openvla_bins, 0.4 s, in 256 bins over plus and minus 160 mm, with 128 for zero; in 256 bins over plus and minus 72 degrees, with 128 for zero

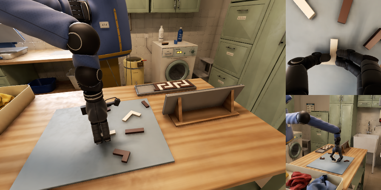R -162 162 534, 1 86 51, 34 48 -81, 12, tips 0 -19 158, 15 16 160, -15 16 160. Camera 430, -1 -86 -52

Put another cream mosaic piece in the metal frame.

132 113 127 128 123 125 0 128 129 127 128 128 128 128 127 127
